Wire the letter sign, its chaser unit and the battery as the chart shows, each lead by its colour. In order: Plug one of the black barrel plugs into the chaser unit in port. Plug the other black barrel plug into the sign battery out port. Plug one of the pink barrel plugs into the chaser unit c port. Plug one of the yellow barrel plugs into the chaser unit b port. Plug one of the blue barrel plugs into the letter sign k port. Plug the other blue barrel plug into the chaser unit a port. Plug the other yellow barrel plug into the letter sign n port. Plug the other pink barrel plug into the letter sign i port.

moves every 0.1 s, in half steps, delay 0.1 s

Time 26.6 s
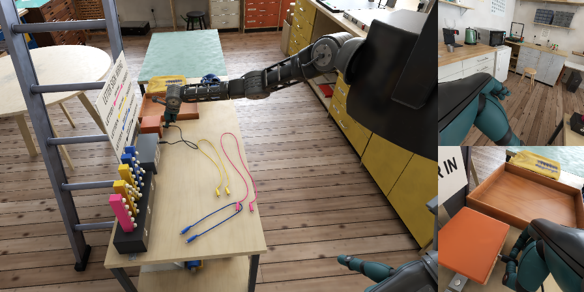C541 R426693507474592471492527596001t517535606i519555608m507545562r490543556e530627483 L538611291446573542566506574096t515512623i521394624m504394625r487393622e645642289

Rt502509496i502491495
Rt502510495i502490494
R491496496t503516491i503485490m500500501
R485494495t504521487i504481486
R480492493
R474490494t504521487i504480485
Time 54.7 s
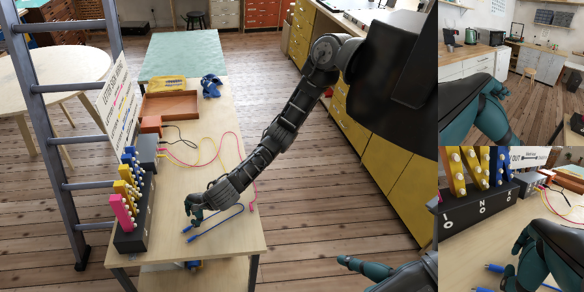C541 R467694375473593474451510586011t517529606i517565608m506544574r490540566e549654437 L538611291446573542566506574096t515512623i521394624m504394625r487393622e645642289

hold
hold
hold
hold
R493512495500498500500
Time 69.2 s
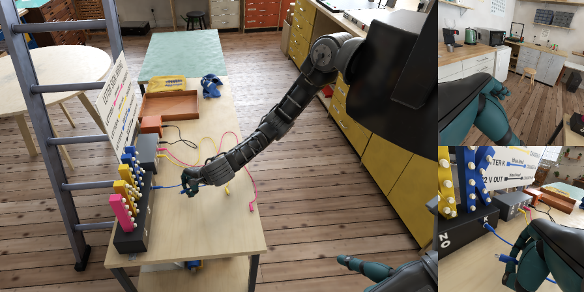C541 R461685404465593488457495590001t518535606i519556608m507545563r490543555e549652454 L538611291446573542567506574096t515512623i521394624m504394625r487393622e645642289

R468514625505528501500e504490539
R462520622505530501500i500496498e496490530
R459524609505532501500e487490514
R457526590503532501500t500505497
R459524561503528501500t500506497i501494497
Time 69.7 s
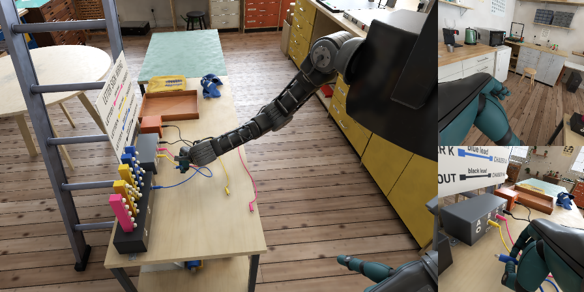C541 R450689439463593503485491598001t519534606i519556608m507545563r490543555e547649463 L538611291446573542566506574096t515512623i521394624m504394625r487393622e645642289

R466522533503524501500t500508496i501493496
R479514512503516501500i502492496
R491506501t501509495i502491495
Rt500506497i501495497
Rt500504498i500496498
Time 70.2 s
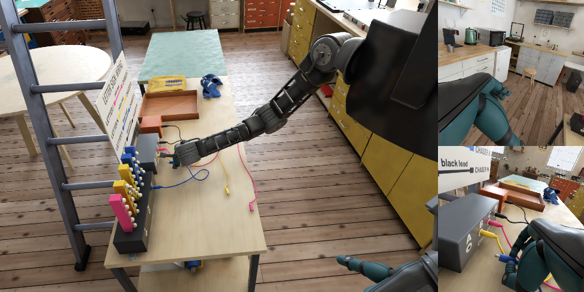C541 R444693445463593509500490599001t518535606i519556608m507545563r490543555e543649458 L538611291446573542566506575096t515512623i521394624m504394625r487393622e645642289

R500500500
hold
R491500501
R476500498
R463498496500498500500
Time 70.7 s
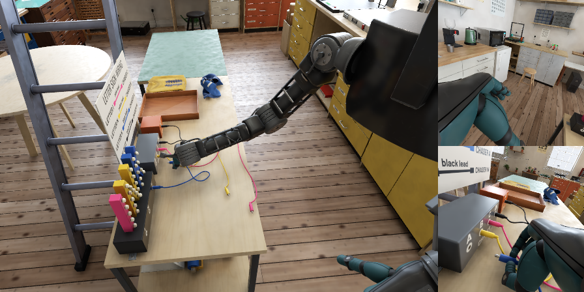C541 R443693445463593509500490599001t518534606i519556608m507545563r490543555e541648457 L538611291446573542566506574096t515512623i521394624m504394625r487393622e645642289

R458498495502496499500
R464498498
R473498497
R480500498
R485500497
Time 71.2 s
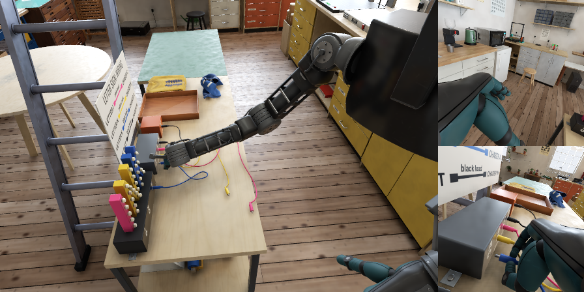C541 R434693444464593510498489599001t518534606i519556608m507545563r490543555e535645452 L538611291446573542566506575096t515512623i521394624m504394625r487393622e645642289

R487498498
R487498498
R488498500
Rt501505498i501495497
Rt501506497i501494496
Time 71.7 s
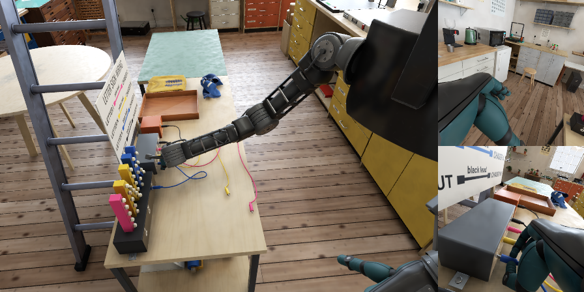C541 R431693444464593510498489599001t517535606i519556608m507545563r490543555e533644451 L538611291446573542566506574096t515512623i521394624m504394625r487393622e645642289

Rt502507497i502493496
Rt502509496i502492495
R493496500t503514492i503486491m500500501r500500501
R487494498t503519488i503482487
R482492497t504520488i504481487
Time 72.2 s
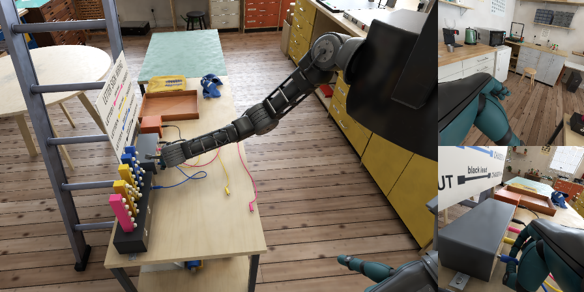C541 R431693444464593510498489599000t517535606i519556608m507545563r490543556e532644450 L538611291446573542566506574096t515512623i521394624m504394625r487393622e645642289

R477492497t504520488m500500499
R476490498
R474490499i505480486
R474490499
hold
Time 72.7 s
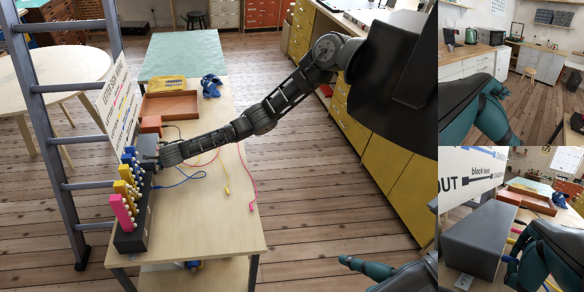C541 R429693444465593510498489599000t515536605i518556608m507545563r490543556e530643449 L538611291447573542566506574096t515512623i521394624m504394625r487393622e645642289

hold
hold
R490496499t505515492i504484490
R500500500t501505498i501494497
R507502500t500499500i500501500
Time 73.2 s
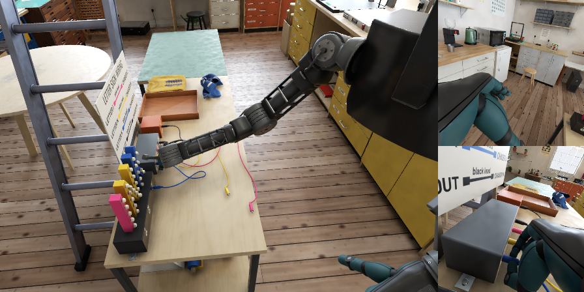C541 R429693444464593510498489599000t516536606i518556608m507545562r490543556e530643449 L538611291446573542566506574096t515512623i521394624m504394625r487393622e645642289

R514506501498502501500t500497500i500503500
R523512500t500496501i500504500
R528514500499504498500
R519508501t500499500e506504510
Rt500501499i499502499m500499504r500499503
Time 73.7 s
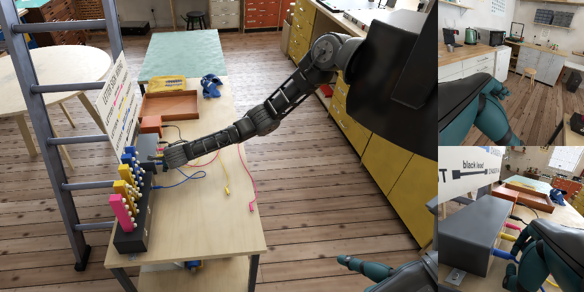C541 R434695444464593509500490599006t516532607i518560609m507545562r490543556e534645451 L538611291446573542566506574096t515512623i521394624m504394625r487393622e645642289

Rt501501499m500498507r500498506
Rt501500500m500499508r500498506
Rm500500506r500499505
R503496501500498500500t501496501i499504500m499501504r500500504
R513484499500486500500i499505500r500500503
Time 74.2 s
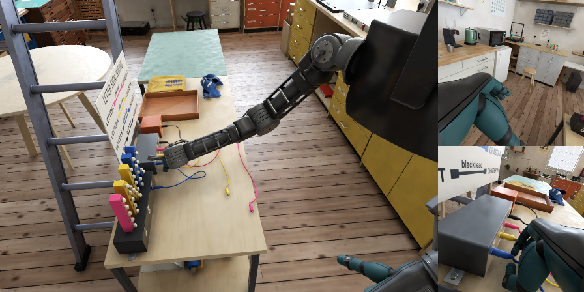C541 R434695444464593509500490599006t517532606i518562608m507543572r490540564e534645452 L538611291446573542566506574096t515512623i521394624m504394625r487393622e645642289

R531470498500470500500m500500502
R556458493497452499500i500501500
R578454483496438500500i500499500m500500501
R598462469496428498500i500498500e594482623
R612474458496424498500e593464622
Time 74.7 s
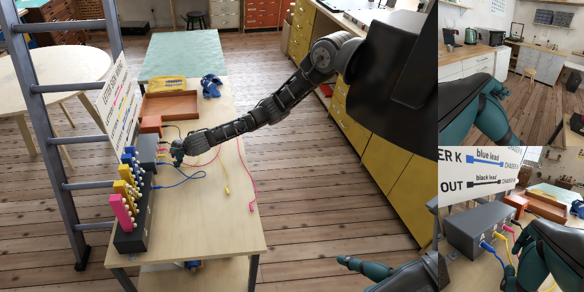C541 R450685439464593491456491589011t517529607i517566608m506544574r490540566e552646476 L538611291446573542567506574096t515512623i521394624m504394625r487393622e645642289

R617486451495424496500e587452611
R618498448495424496500e576442599
R616512445495422496500e560434588
R611522445495422496500e541426578
R597532448497420495500e511420567
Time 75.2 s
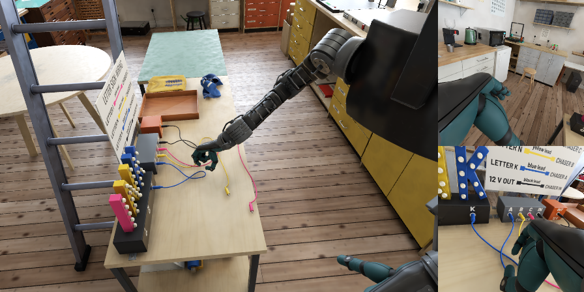C541 R481685425482593469408495540011t517529607i517565608m506544574r490540566e570630501 L538611291446573542567506574096t515512623i521394624m504394625r487393622e645642289

R582536455497420495500e482418557
R557536467498428497500e455422542
R535534480498440497500
R516528491498456497500
R503520498501470497500
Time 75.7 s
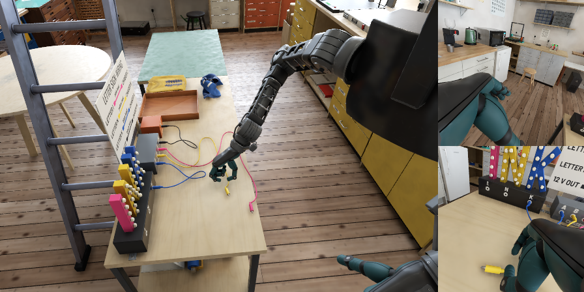C541 R496694416505593465402499482011t517529607i517565608m506544574r490540566e560613510 L538611291446573542566506574096t515512623i521394624m504394625r487393622e645642289

R498510501501484497500
hold
hold
hold
R503514489
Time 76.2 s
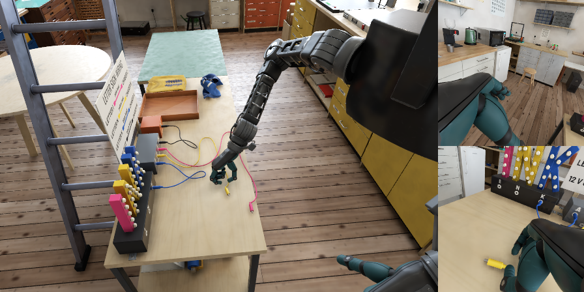C541 R496695417509593466403500475011t517529607i517565608m506544574r490540566e555609511 L538611291446573542566506574096t515512623i521394624m504394625r487393622e645642289

R506526478499498503500
R508528474
R509526479
R503520489
R500514496
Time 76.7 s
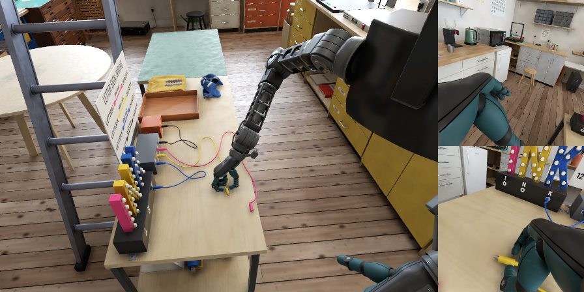C541 R498702412508593465403499475011t517529607i517565608m506544574r490540566e557618507 L538611291446573542566506575096t515512623i521394624m504394625r487393622e645642289

R500508500
hold
hold
Rt500504500i501495500
hold
Ri501495500
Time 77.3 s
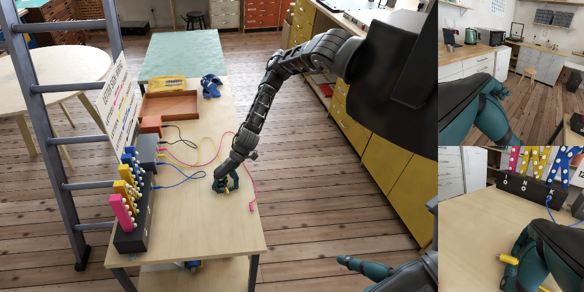C541 R498702412508593465403499475008t518530606i518563608m506544574r490540566e557618507 L538611291446573542566506574096t515512623i521394624m504394625r487393622e645642289

Rt499503500i500495500
Ri500495500
Rt499502500i500495500
Rt500499500i500499499
Rt500504498i501496497m500500498r500500498
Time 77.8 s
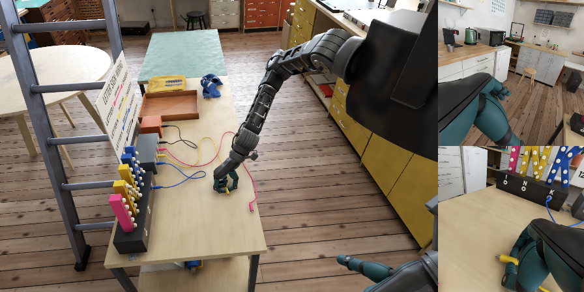C541 R498702412508593465403498475002t518533606i518557608m506544574r490540566e558618507 L538611291446573542566506574096t515512623i521394624m504394625r487393622e645642289

Rt501508496i502492495m500500497r500500497
Rt501509496i502491495m500500497r500500497
Ri501492496m500500497r500500497
Rt500507497i500493497m500500497r500500497
Rt500503499i500496499m500500497r500500497
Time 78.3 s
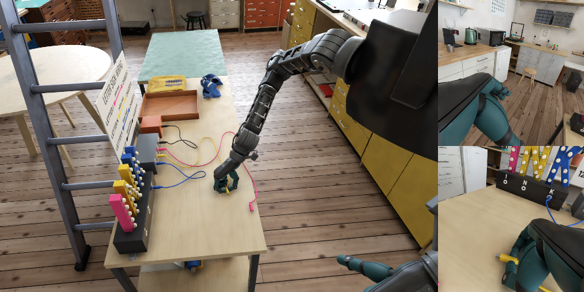C541 R498702412508593465403499475000t518535605i519556607m506544569r490541561e558618507 L538611291446573542566506574096t515512623i521394624m504394625r487393622e645642289

Rt500504499m500500497r500500497
Rt500505498i501494498m500500497r500501497
Rt500506497i501493497m500500497
Rt501508496i502492496m500500497r500501498
Rt501509496i502491495m500501498r500501498
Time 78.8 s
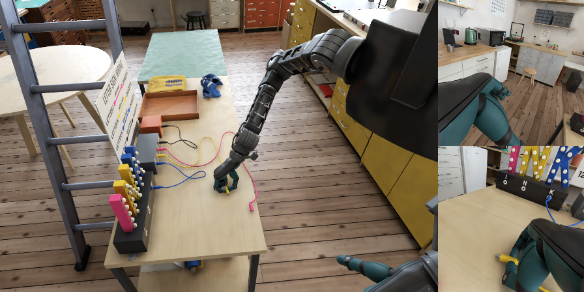C541 R498702412508593465403498475000t518535606i519556608m506544565r490542557e558618507 L538611291446573542566506574096t515512623i521394624m504394625r487393622e645642289

R500500500t501510495i502490494m500501498
R500492500501506497500r500501499
R499482498501514495500t501508496i501492496
R495470496502526492500t500505498i500495498e510512497
R491462492502536492500t500504498i499496498e513522490
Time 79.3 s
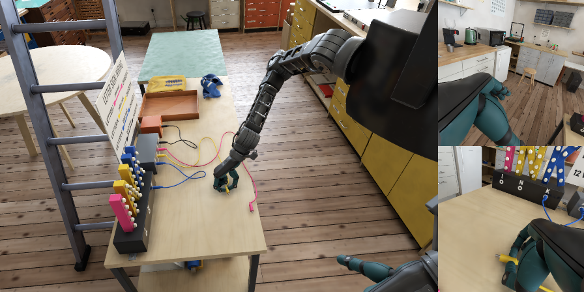C541 R497699412508593465401502485001t518535606i520556608m506545563r490543555e559619506 L538611291446573542566506574096t515512623i521394624m504394625r487393622e645642289

R478458485503544489500e509540476
R469458479501550486500i501495497e502556460
R458464471500554484500e492570442
R450472469498556485500t501506497i501494496e480574426
R442480464498556485500t501507497i501493496
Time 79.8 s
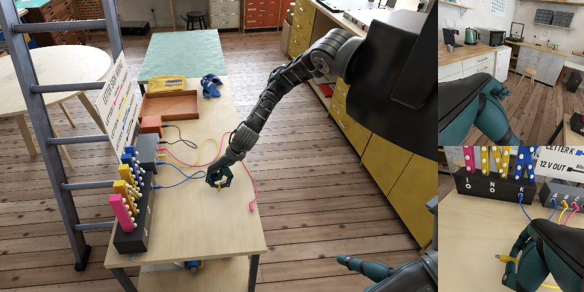C541 R490690407503593463404513525001t518535606i519556608m506545563r490543555e560630499 L538611291446573542566506575096t515512623i521394624m504394625r487393622e645642289

R437486463496556486500t501508496i502492496
R433492460495554487500t501509495i502491495
R433498460493554488500t501510495
R433504460493554488500
R431508461491556489500t501511494i501489494e459524394
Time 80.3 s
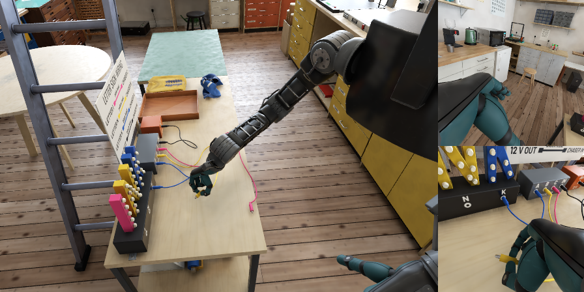C541 R471688396494591458434528570000t518535606i520556608m506545563r490543555e550649467 L538611291446573542566506575096t515512623i521394624m504394625r487393622e645642289

R432512463489556493500e461512400
R435514468489556493500
R442516471487554494500
R448516474486554496500
R459516482489548497500
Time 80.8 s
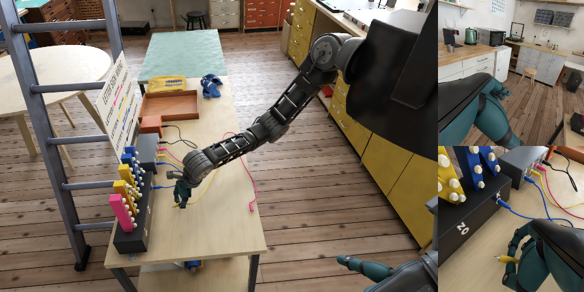C541 R455691388480587454473540588000t517535606i523555608m506545563r490543555e542650447 L538611291446573542566506575096t515512623i521394624m504394625r487393622e645642289

R472514488490542499500t503512494
R483510494493530500500
R490506499496520500500t503508496i497492496
R496502500498510501500t503506497i497495497
hold
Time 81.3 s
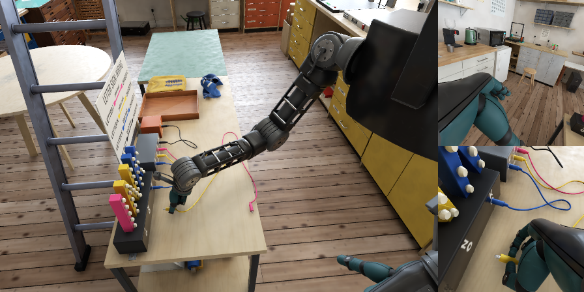C541 R449693386468584456500547588001t519534606i519555608m506545563r490543555e540649435 L538611291446573542566506574096t515512623i521394624m504394625r487393622e645642289

Rt501506497i501496498
R500500500
hold
hold
R498500501
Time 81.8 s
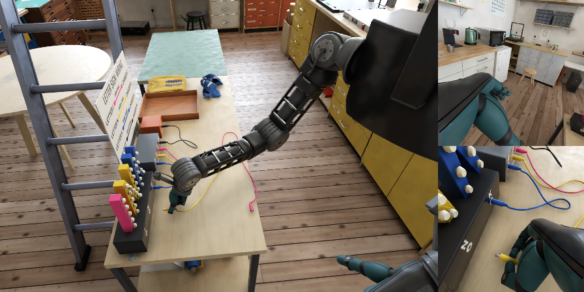C541 R449693386468584456500546589001t519534606i519556608m506545563r490543555e540649434 L538611291446573542566506574096t515512623i521394624m504394625r487393622e645642289

R497500499
hold
hold
hold
R484498500498498501500
R467498498499496503500
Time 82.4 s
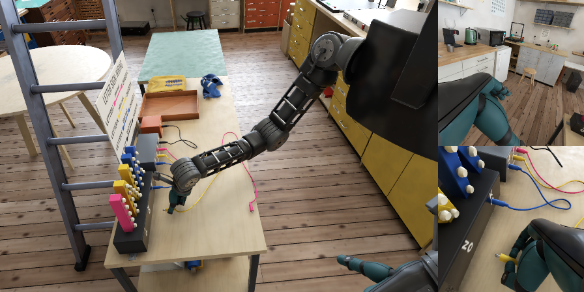C541 R448693385468584456500546589001t519535606i519556608m506545563r490543555e539649434 L538611291446573542566506574096t515512623i521394624m504394625r487393622e645642289

R458498499499494503500
R461500497499494503500
R469500499
R478500499
R481498499
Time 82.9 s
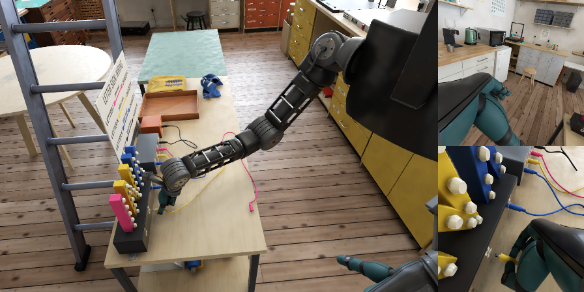C541 R439693385468583454495547588001t519535606i519556608m506545563r490543555e533645431 L538611291446573542566506575096t515512623i521394624m504394625r487393622e645642289

R484498500
R486496499
R488498500
Rt501506497i501494496
R491496501t501507497i501493496
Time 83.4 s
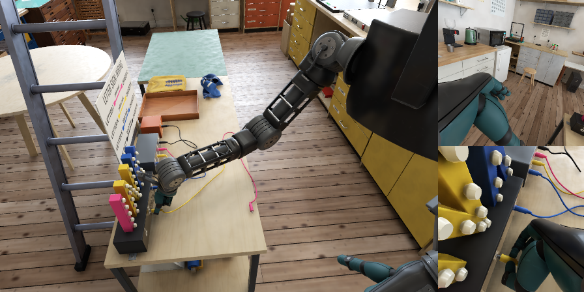C541 R436693385468583454495547588001t518535606i519556608m506545563r490543555e531643430 L538611291446573542566506574096t515512623i521394624m504394625r487393622e645642289

Rt501509496i501492495
Rt502510496i502491495
Rt502513494i502488493r500500501
R490496499t503519489i504482488m500500501
R485492497t503520487i503480485
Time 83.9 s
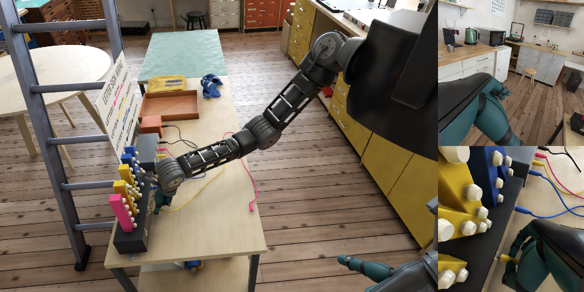C541 R436693385468583454496547588000t518535606i522556609m506545563r490543556e531643430 L538611291446573542566506574096t515512623i521394624m504394625r487393622e645642289

R478488494t504521487i502478484
R475490496i504479484m500500499
R474492499r500500499
R471490498
hold
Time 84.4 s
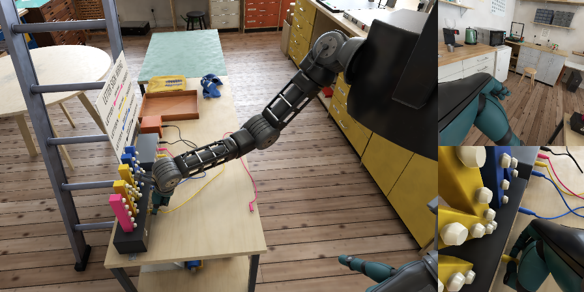C541 R434693384469583454496547588000t516536606i518556609m506545562r490543556e529641428 L539611291447573542566506575096t515512623i521394624m504394625r487393622e645642289

Rt504520487
hold
hold
R490494499t502511494i502488493e497500506
R500498500t501500500i500499500e504506511
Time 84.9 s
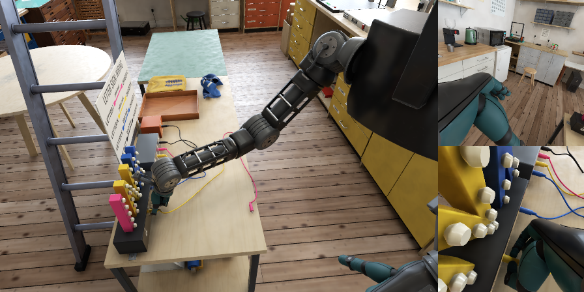C541 R434693384468583454496547588000t516536606i521557609m506545562r490543555e529641429 L539611291447573542566506574096t515512623i521394624m504394625r487393622e645642289

R506502499501502502500t500498500i497501499
R514504496499504503500t500495501i495504498
R525510495499506503500t500495502
R529510497499508503500t500498500
R518504499501506502500t501501499i500503500m500499503r500499503
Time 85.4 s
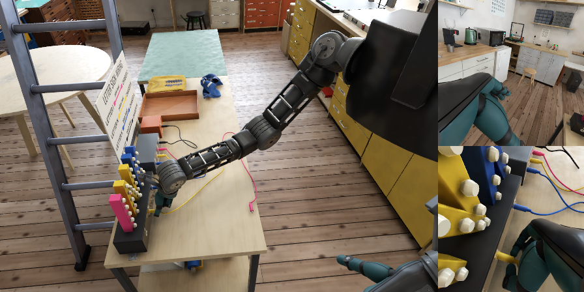C541 R437694384465582455498547588006t516531607i518560608m506545562r490543555e531644430 L538611291446573542566506574096t515512623i521394624m504394625r487393622e645642289

Ri499502500m500499506r500499505
Rt501501500m500500507r500499506
Rm500500506r500499506
Rt501500500i500499500m500500505r500499505
Rm500500502
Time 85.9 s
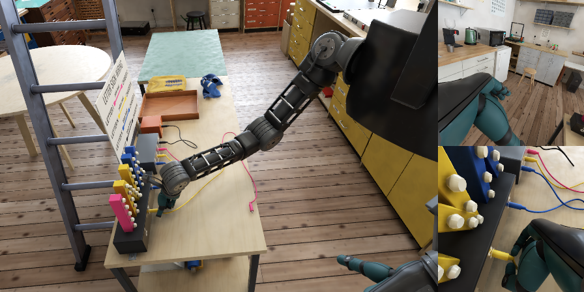C541 R438694384463582456499547588006t517532606i518563608m506544571r490541563e533645431 L538611291446573542566506574096t515512623i521394624m504394625r487393622e645642289

R506492503502494499500t501496500i500503500m500500502r500499502
R521478509504480500500t500496500m500500502
R542466517510466501500
R569460523514456501500
R590462524515448503500e542520589
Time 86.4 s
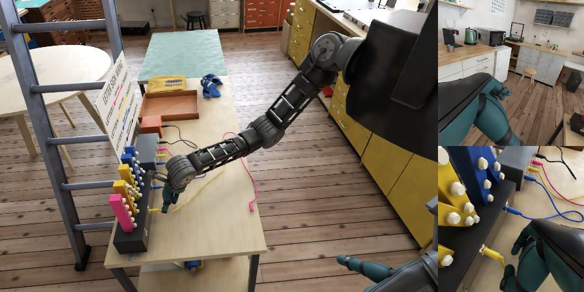C541 R447688387473585455480541589011t518529606i518565608m506544574r490540566e538649440 L538611291446573542567506574096t515512623i521394624m504394625r487393622e645642289

R605470522516446504500i500500499e549516601
R615480523515446505500e555508602
R619490521515448505500e558500600
R619498519513448506500e558490600
R620504516512450509500e555482600
